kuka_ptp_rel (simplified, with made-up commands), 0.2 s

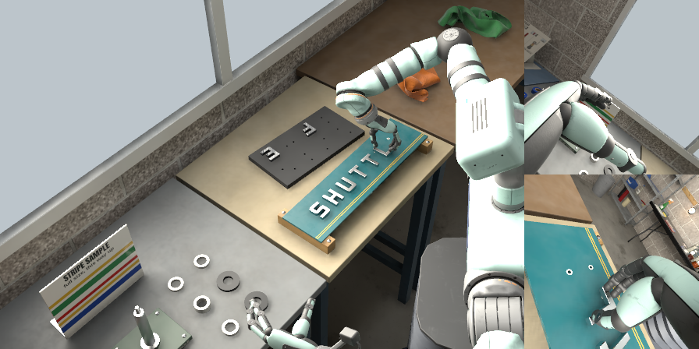R joints 81 97 -88 110 -109 124 -15, 326 -422 66, 0 0 -100, -100 0 0, 29, tips 12 19 104, 18 60 105, 3 60 105. L joints -7 78 46 120 128 -46 77, 434 330 371, 28 -95 -16, -96 -28 -3, 81, tips 13 10 103, 18 -89 104, 3 -89 105. Torso joints 208. Base. Camera 266 885 1292, 22 -66 -72, -97 -24 -7

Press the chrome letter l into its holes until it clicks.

R: PTP_REL {A1 -1.02, A2 -0.59, A3 -0.09, A4 -0.45, A5 0.31, A6 -1.41, A7 0.44}
R: GRIP(29.2)
L: PTP_REL {A1 0.05, A2 0.12, A3 -0.12, A4 0.00, A5 -0.09, A6 0.12, A7 0.04}
